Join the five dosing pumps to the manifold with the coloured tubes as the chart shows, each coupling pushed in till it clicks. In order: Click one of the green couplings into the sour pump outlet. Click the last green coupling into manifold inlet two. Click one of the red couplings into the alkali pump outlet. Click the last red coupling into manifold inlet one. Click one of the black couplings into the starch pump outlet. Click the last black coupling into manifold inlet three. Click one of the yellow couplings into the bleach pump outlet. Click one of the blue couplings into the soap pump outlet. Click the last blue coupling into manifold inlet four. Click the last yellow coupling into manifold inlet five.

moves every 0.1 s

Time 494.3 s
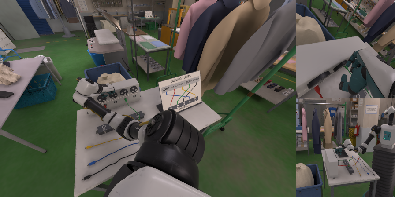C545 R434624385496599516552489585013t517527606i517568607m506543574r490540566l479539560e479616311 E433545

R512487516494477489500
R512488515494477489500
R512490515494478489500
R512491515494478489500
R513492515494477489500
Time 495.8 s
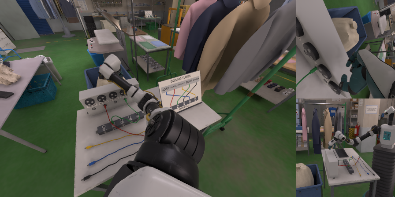C545 R455614409540591511435519573013t517527606i517568607m506543574r490540566l479539560e505600339 E433545

hold
hold
R500498498
hold
B499507501
B498518502
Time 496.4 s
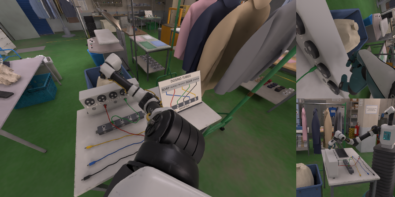C546 R455614408539591511433520572013t517527606i517568607m506543574r490540566l479539560e506599339 E433545

B497530504
B496541505
B495550506
B494556508
B494559508
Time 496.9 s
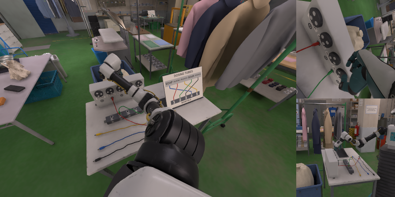C545 R455613408539591512433520572013t517527606i517568607m506543574r490540566l479539560e506600339 E433545

B494560508
B494558508
B494552507
B495545506
B496535505
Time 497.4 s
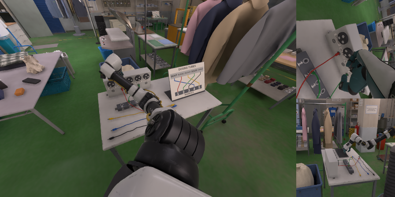C545 R456613410540591512433520572013t517527606i517568607m506543574r490540566l479539560e507600341 E433545

B497523503
B499511501
hold
hold
hold
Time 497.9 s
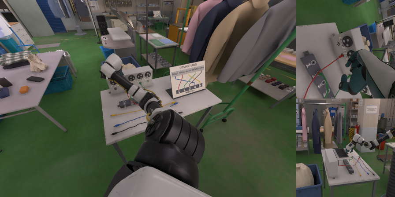C545 R456614410539591511433520572013t517527606i517568607m506543574r490540566l479539560e507599340 E433545

hold
hold
hold
hold
hold
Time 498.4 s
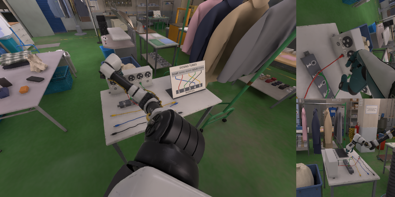C545 R455614409539591512433520572013t517527606i517568607m506543574r490540566l479539560e506600340 E433545

hold
hold
R510502494495493496500
R520507490489485492500
R527509488485481490500
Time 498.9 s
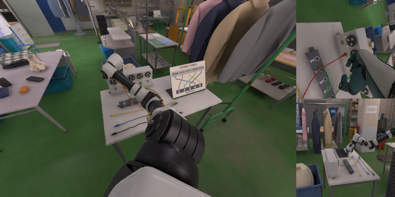C545 R459616407544590509428529563013t517527606i517568607m506543574r490540566l479539560e511598341 E433545

R529509487484480490500
R529509486484480490500
R529510485484480491500
R529510485484480492500
R530510485483479492500
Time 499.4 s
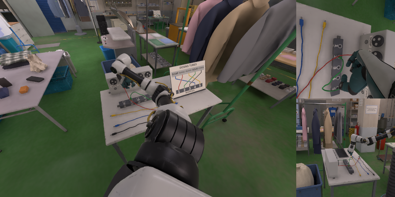C545 R475622400557582503419555521013t517527606i517568607m506543574r490540566l479539560e525590346 E433545

R531511485483479493500
R532512484483479494500
R533513484483480495500
R533515484482480495500
R535519485482480496500
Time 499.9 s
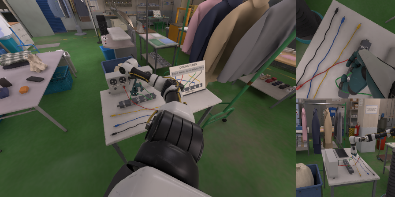C545 R492629392565576502427563471013t517527606i517568607m506543574r490540566l479539560e535582347 E433545

R537522485482479497500
R540524485482479498500
R542526486481479500500
R544526488482480502500
R547527489482479503500
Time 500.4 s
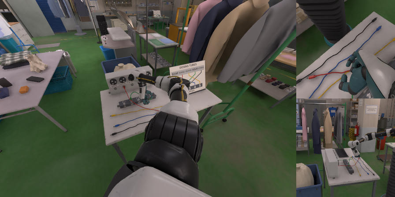C545 R513643385565576502448546428013t517527606i517568607m506543574r490540566l479539560e543578346 E433545

R549526491483479504500
R552525491483479506500
R553523493484480508500
R553522495485481510500
R546520496488484511500
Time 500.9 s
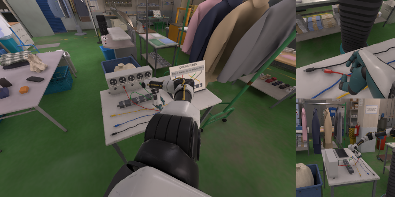C545 R537657382556583501473519405013t517527606i517568607m506543574r490540566l479539560e549579343 E433545

R537517497492487510500
R522517498496492506500
R508516498498497502500
R500509498
R498502498
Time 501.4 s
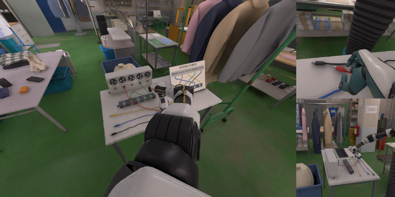C545 R550668381545589499487505401013t517527606i517568607m506543574r490540566l479539560e548587340 E433545

hold
hold
hold
hold
R499497497
hold
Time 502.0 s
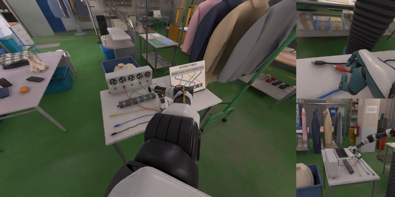C545 R550668381546589499487506401013t517527606i517568607m506543574r490540566l479539560e548587340 E433545

hold
R499497498
hold
R499497498
R503499496
R510503492
R512507491501500501500
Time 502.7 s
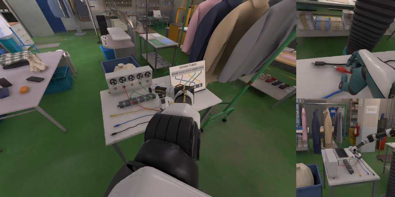C545 R552669380546589499487506401013t517527606i517568607m506543574r490540566l479539560e550586340 E433545

R508508494
R503506498
R500503501
R499500503
R499499502
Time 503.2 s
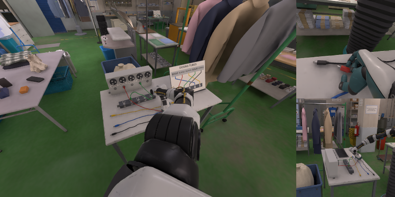C545 R554672380545589500487506401013t517527606i517568607m506543574r490540566l479539560e549589339 E433545

R500501500
R500504499
R499504498
hold
hold
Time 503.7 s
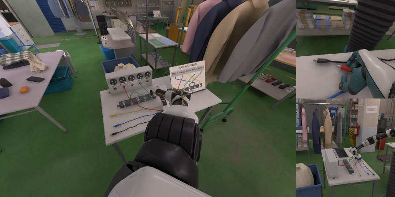C545 R554674381545589499487506401013t517527606i518567607m506543574r490540566l479539560e546593338 E433545

Rt501505500i500496501
hold
hold
Rt500502500i500500499
hold
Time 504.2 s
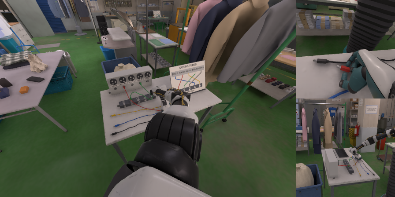C545 R554674381545589499487506401008t518532606i518566608m506543574r490540566l479539560e546593338 E433545

Rt500501500
Rt500499499i500497500
Rt501506496i501490497m500500498r500500498l500501498
Rt500502500i500496501m500500501r500500501l500501500
Rt500502501i500502501r500500501
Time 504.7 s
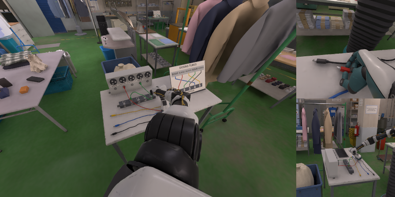C545 R554674381545589499487506401003t518535605i518563606m506543573r490540565l479539558e546593338 E433545

Rt500501500i500497499m500501501r500500501
Rt500500499i500497499m500501498r500501498l500500499
R500500498t500501499i500496499l500500498
R500496499m500500497r500500498
R500491499
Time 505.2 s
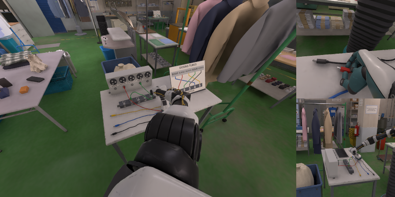C545 R554674381545589499487506401003t518535605i518563606m506544572r490541564l478540558e546593338 E433545

R500485499i500497500r500500499l501500499
R499478498t500502499
R499472498t500503499i500496499m500500499r500501498l500500499
R499471498t500504498i501495498m500500498l500500498
R499480497t500505498r500501498
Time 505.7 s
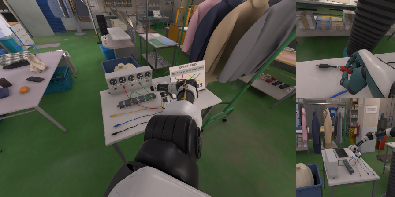C545 R554664381545589500487507401002t518535605i518561607m507544570r490541562l479540556e551576343 E433545

R499491497t500506498i501494498
Rt500506497m500500498r500500498l500501499
Rt500507497i501492497l500501498
R500497498500499500500t501508496i502491496m500500497r499501498
R501500500500494501500t501509496i502491495r499501498l500501498
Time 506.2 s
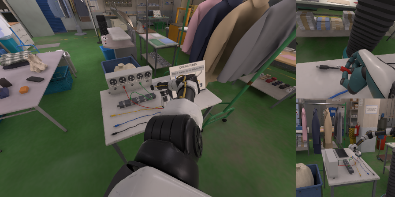C545 R554662381545589500488506401001t518536606i518560608m507544567r490542559l478541554e551573344 E433545

R502505504500488502500
R502508505499485503500t501510495i502489494m500501498r500501498l500501498
R503508505499484503500t501511495r500501498
R503508506500484502500t501510495m500501498
R503508505501485502500
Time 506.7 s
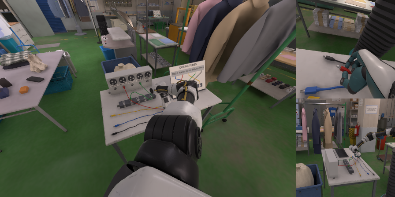C545 R556667385539591510513505401001t518536606i519560608m507545564r490543557l478542551e552581341 E433545

R502509503501490502500
R500510500
R499508498
R499505497
hold
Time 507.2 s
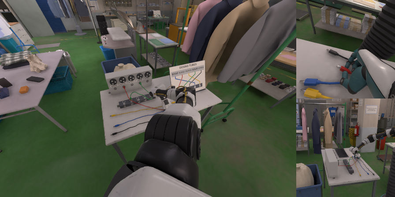C545 R556673386536592514521506402001t518536606i519560608m507545563r490543556l478542551e551588338 E433545

hold
hold
Rt500506497i500494496
Rt500501500i500499500
Rt500498500i500502500
